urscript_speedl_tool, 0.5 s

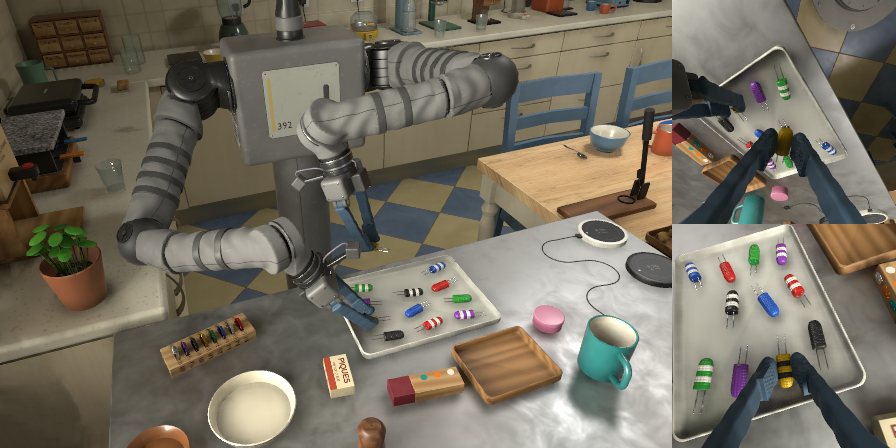R 33 686 706, 61 79 9, 16 -1 -99, 17. L 41 578 811, 31 94 -14, 41 0 91, 17. Camera 710, -2 55 83, 100 4 0

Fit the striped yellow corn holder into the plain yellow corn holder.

speedl(in_tool([0.042, 0.001, -0.055, 0.05, 0.00, -0.07]), a=5) # right
rq_move(255) # right
speedl(in_tool([0.000, -0.001, 0.000, 0.21, 0.00, 0.58]), a=5) # left
rq_move(255) # left
